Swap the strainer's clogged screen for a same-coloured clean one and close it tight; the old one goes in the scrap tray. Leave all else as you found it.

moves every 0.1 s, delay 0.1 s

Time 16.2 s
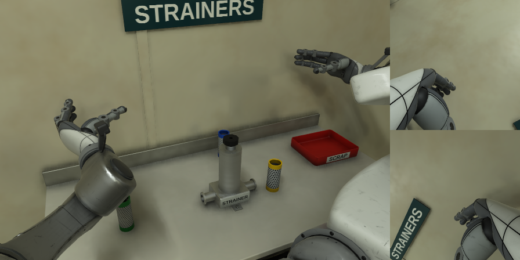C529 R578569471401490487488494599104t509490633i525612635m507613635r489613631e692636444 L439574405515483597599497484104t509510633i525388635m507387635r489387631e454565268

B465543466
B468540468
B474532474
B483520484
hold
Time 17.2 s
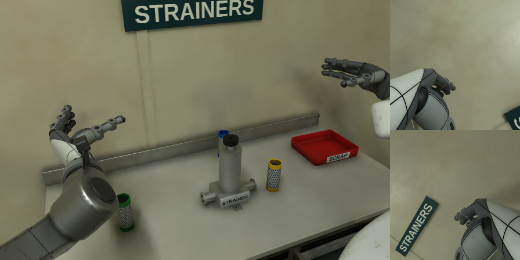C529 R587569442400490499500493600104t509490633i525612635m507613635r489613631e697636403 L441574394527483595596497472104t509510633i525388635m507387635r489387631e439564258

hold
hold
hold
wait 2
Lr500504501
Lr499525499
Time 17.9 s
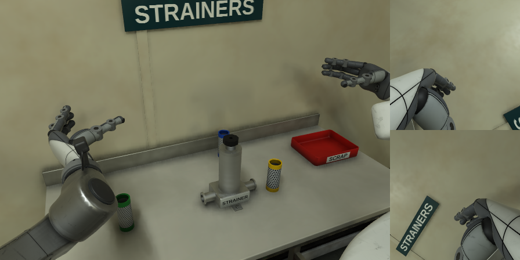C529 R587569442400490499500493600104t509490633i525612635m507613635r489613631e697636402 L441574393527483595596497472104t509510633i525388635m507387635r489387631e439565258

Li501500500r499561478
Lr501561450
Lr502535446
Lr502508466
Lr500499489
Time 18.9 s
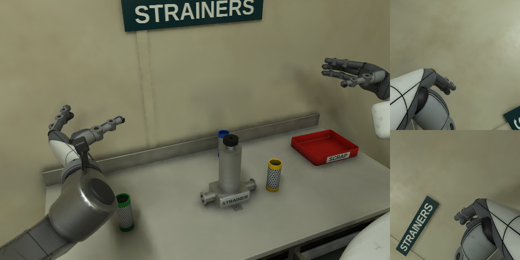C529 R587569442400490499500493600104t509490633i525612635m507613635r489610632e697636403 L441574393527483595596497472104t509510633i526388635m507387635r489457571e439565258

Rr501439450
Rr502465446
hold
Rr500501489
Rr500500496
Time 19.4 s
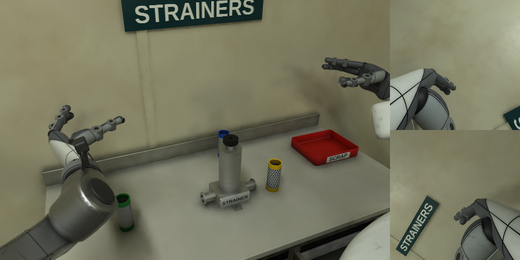C529 R587569442400490499500493600104t509490633i526612635m507613635r489543574e697636403 L441574393527483595596497472104t509510633i526388635m507387635r489457571e439565258

R499500499500500499500t501504501i500497501m500498500 L502495498500501501500t501496501i500503501m500502500
R495502497500499497500t501507501i500494501m500494500 L505484494500506504500t501492501i500507501m500506500
R491504495500498494500i500491500m500491500 L509472490499511508500t502490500i500509500m500509500
R487505494500498492500t501504500i500495500m500495500 L513464489498517511500t502490500i500510499m500510500
R486506494499498491500t501503500i500498499m500495500 L518464490497519513500t502491500i500509499m500510500
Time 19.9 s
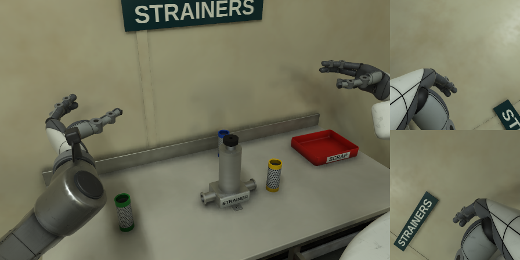C529 R584570441400496498498494600091t510497634i526603636m506605635r489543571e698633403 L444567391539486591592504461088t510500634i526397636m506395635r489457571e438571252

R489506496499498492500t501503500i500498500m500496500 L517477495497515511500t501495500i500509500m500510500
R492505497500498494500t500501500i499500500m500499500 L512490498497510508500t501496500m500505500
R494504497500498495500t500511501i500495501m500495500r500500498 L510495500496508507500t501496500i500505500m500505500
R494503496500498495500t500501500i500498500m500499500r501500500 L510496502496508507500t501496500m500504500e481541515
R493504496500499495500t500503500m500497500 L512496504496509507500t500494500i500504500r500500499e479544522
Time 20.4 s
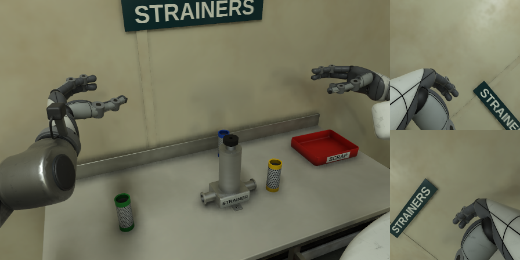C529 R579574440401508494494496600079t511505635i525600636m506600635r489543570e698624406 L451559389560498580579516441067t512491634i526409635m506407635r489457571e435582250

R490506495501498492500t499496499m500501500r500500501 L520500510495513510500t500499500i500501500m500501500r500499500
R487509493501497488500 L531504517492517515500i500499500
R487510493501497486500 L539509523490519518500t500501500r500500501
R489510492501497486500 L542512525490519520500
R491510491502497486500 L542514525490518521500
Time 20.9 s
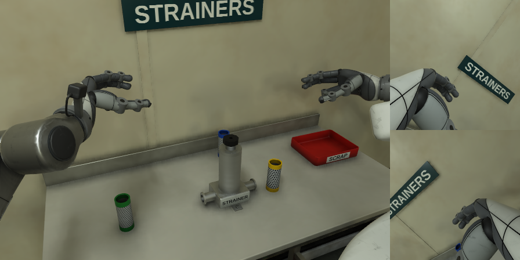C529 R572579437404527490489498599083t511501634i525600636m506600635r489543571e699611408 L467563396576524560555524420064t512489634i526409635m506409635r489456572e425602271

R492510491502497486500 L542516525489517521500
R494509492502497486500 L541517524489515522500
R496508492502497487500 L541518523490514522500
R498508492503497487500 L539517521490512523500
R499508492503497486500e497466495 L537516519490511524500
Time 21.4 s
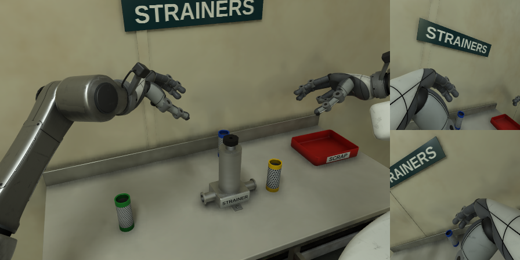C529 R568586433414550486483499599083t510501634i525600636m506600635r489543571e698591408 L489574407572562530519524405064t512489634i526409635m506409635r489457572e423599302

R501507493503498486500e492477502 L536515516490509525500
R502506493503498487500e489491510 L534514514491508526500
R503506494503498487500e487499515 L532511512492507527500
R504505494504498487500e485504518 L530509510492506527500
R504504494503498489500e486506517 L528508507492504526500
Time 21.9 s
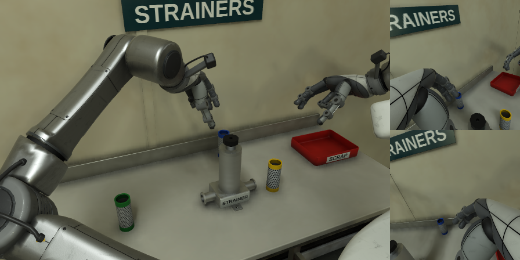C529 R569591430430570485480500598083t510501634i525600636m506600635r489543571e694580409 L506583414538592509494513401064t512489634i526409635m506409635r489457572e430583327

R503503495502499491500e487504515 L526507505493503525500
R503502496502499493500 L521504504495502521500
R502501496502499494500 L515502502497502516500
L507501500498501509500
L502500499
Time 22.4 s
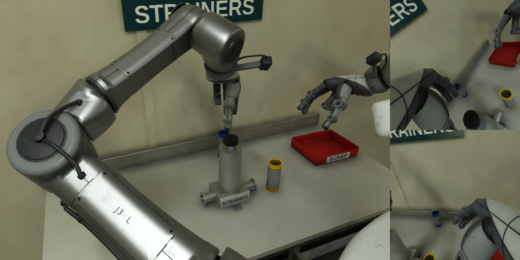C529 R571593429441580486478500597083t510501634i525600636m506600635r489543571e689581415 L516587416501600500487501401064t512489634i526409635m506409635r489457572e443566343

hold
hold
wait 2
L500499498
R500498498 L500499497
hold
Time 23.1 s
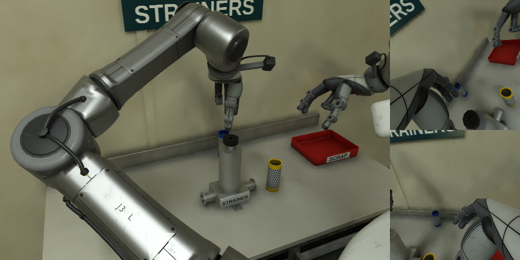C529 R571593429441580486478500597083t510501634i525600636m506600635r489543571e689581416 L516587416500600500487500401064t512489634i526409635m506409635r489457572e445565345

hold
hold
L500509499500503500500t500499500i500502500m500501500
L501520499500506500500t501495500i500505500m500505500
L501526500500507500500i500505500
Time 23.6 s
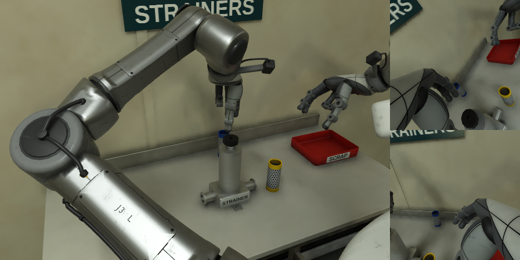C529 R571592428441580486478500597083t510501634i525600636m506600635r489543571e689581416 L516589416500600500484500401062t512489634i526410635m506410635r489457572e444566344

L501526500501505500500t501495500i500505500m500505500
L501523499501503500500t501496500i500505500m500505500
L501518498t501496500
L500510499t500496500r500500499
Lt501487498i499506499m500506498r500500497
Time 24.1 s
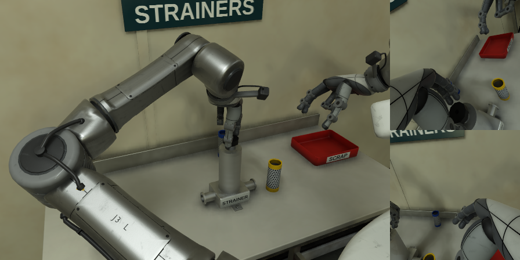C529 R571592428441580486478500597083t510501634i525600636m506600635r489543571e689581416 L517601416500600501478501403047t513481634i526418635m506418635r489457572e441574345

Lt500501500i500500501m501500500r500500499
Lt499503500i500499500r500500501
Lt499503501i501500500m500500501
Lt500501500i500505500m500505500
hold
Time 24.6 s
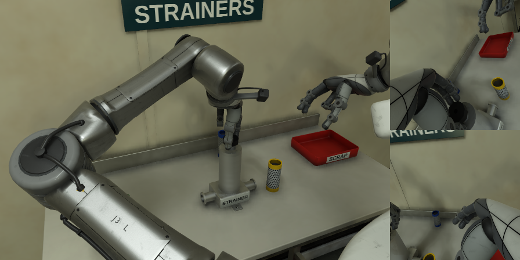C529 R571592428441580486478500597083t510501634i525600636m506600635r489543571e689581416 L517602416500600501478501402044t514480634i526420635m507419635r489457571e441574345

R500499498 L500499498i500505500m500505500
Li500506500m500505500
Li500501500m500502500
Lt501491499i499504499m500503499r500500499
Lt502478496i499510497m499509496r500500497
Lt503467490i498517495m499515494r500500497
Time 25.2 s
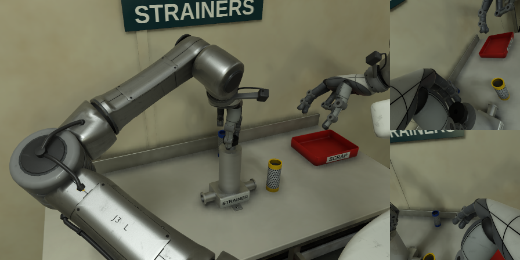C529 R571593428441580486478500597083t510501634i525600636m506600635r489543571e689581416 L517602416500600501478501402036t514478634i526425636m507425635r489456571e441574345

Lt503466488i498519494m499517493r500500497
Lt503465488i497521494m500519493r500500497
Lt503466488r500500497
L500499498500499500500t503466488r500500497
L500499498500493500500t503465487i497521493r500499497
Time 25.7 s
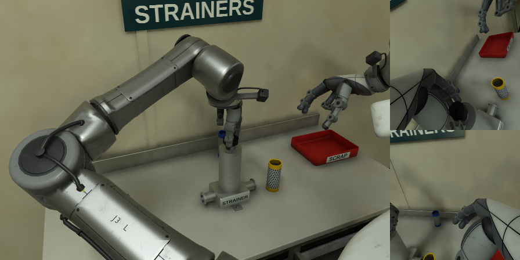C529 R571592428441580486478500597083t510501634i525600636m506600635r489543571e689581416 L517602416500600501478501403031t515474634i526427636m507427635r489456566e441574345

L500499498500487500500t503465487r500499497
L500499498500481500500t503465487r500499497
L500499498500477500500t503465487r500499498
L501499498500474500500t503465487
L501499498500472500500t503465487r500498499
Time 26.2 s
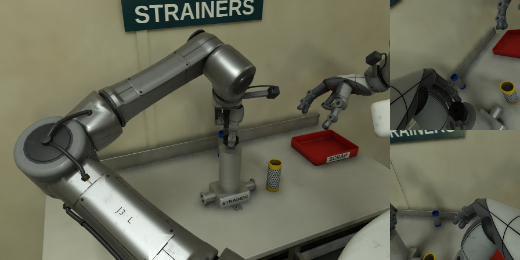C529 R571592428441580486478500597083t510501634i525600636m506600635r489543571e689581416 L517602416500600500503500400031t515474634i526427636m508426635r489455561e444569346

L500499498500467501500t503465487
L501499499500461501500t503465487e528473519
L501499499500454500500t503465487e539457516
L501500499500450500500t503465487e550443510
L501500499500447501500t503465487e559441508
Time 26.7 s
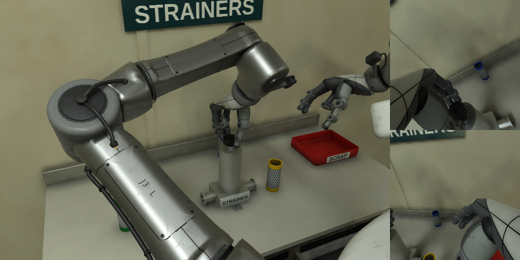C529 R571593428441580486478500597083t510501634i525600636m506600635r489543571e689581416 L517602416501600500563499422031t515474634i526427636m508426635r489453560e457555353

L501499499500450501500t503465487e560452508
L500499499500468501500t503465487e540473506
L500499499500487500500t503466487
Lt503466487
Lt503465487
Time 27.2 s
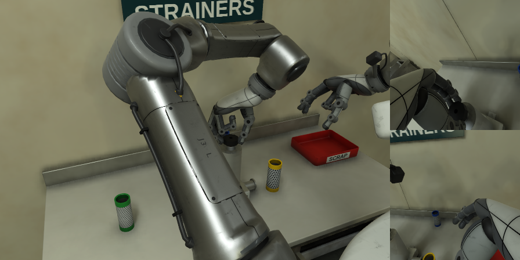C529 R571593428441580486477500597083t510501634i525600636m506600635r489543571e688581416 L517602416500600500597500476031t515474634i526427636m508426635r489453560e479535354

L501499497t502473492i498516496m499514495
L503499489t501491498i499505499m500505499e504492494
L506498480t500501500i499500500m500499500e507485488
L511498473i499501499e506486489
L515498475500500500500t499504501i499505499
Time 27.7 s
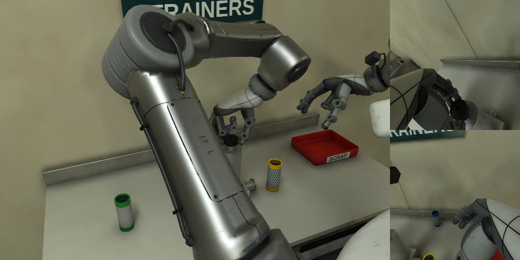C529 R571593429441580486478500597083t510501634i525600636m506600635r489543571e689581416 L517602414500600500597500477032t515471633i527420637m508426635r489453560e480532351

L519499484t499503500i499508499m500498500
L521500494t499504500i500506499m500497500
L520500504t499506500i500500499m500493500r500501503
L517500511t499505500i500497499m500493500r500503507
L512500517i501494499m499495500r500503507
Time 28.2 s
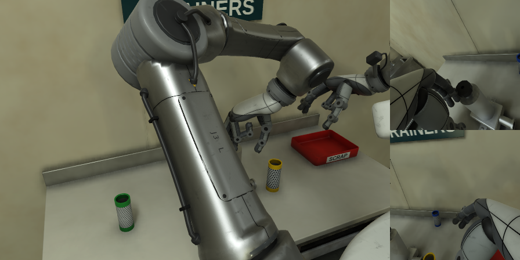C529 R571592428441580486478500597083t510501634i525600636m506600635r489543571e689581416 L525601406499600500597501478039t514477634i525422636m508423635r489453560e485529351

L507500520i502493500r500502506
L503500522i502491501r500501504
L499501523i502492501r500500503
L494502522m502492502
L488502519i500501500m502489503
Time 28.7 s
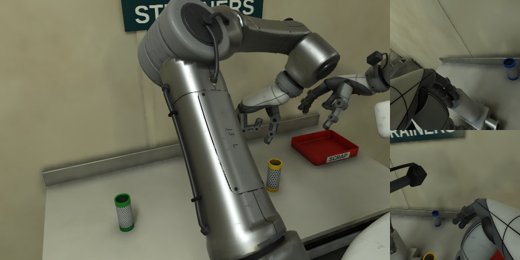C529 R571592428441580487478500597083t510501634i525600636m506600635r489543571e688581416 L531601416499600500598501478045t513481634i526415635m506426633r489457571e492531357

L482502512i499503500m502487503
L479502505m501487503
L479501494m500489502
L483499486e486497488
L489498481m499503500e489495487
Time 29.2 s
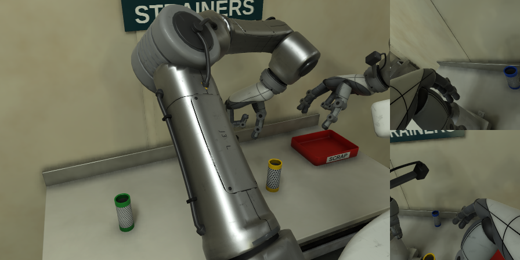C529 R571593429441580486477500597083t510501634i525600636m506600635r489543571e688581416 L523601422500600500597500477051t513481634i526417635m508412636r489456571e487533357

L493498479m499506499e490495488
L495499478m499507499
L498500477m499507499
L504499476
L509498479i499506500m500501499
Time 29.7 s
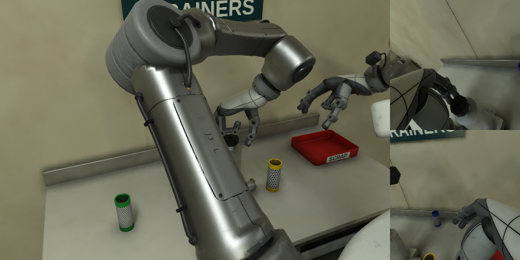C529 R571593429441580486478500597083t510501634i525600636m506600635r489543571e689581416 L519601412500600501597500477050t513481634i526413635m507417635r489456571e481530350

L515499486i499507500m500499500
L520499494i499508500
L520500503
L518499511i501506500
L513500517
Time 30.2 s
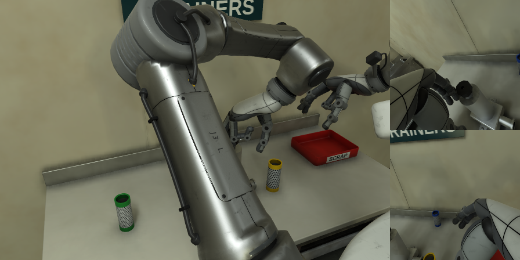C529 R571592428441580486478500597083t510501634i525600636m506600635r489543571e689581416 L525601406500600500597501478048t513481634i524417636m507418635r489456571e485529351

L508500521i502499500
L503501522i502495500
L500501523i501495500
L494502523i500496500m502491502e506506509
L488502520m502487503
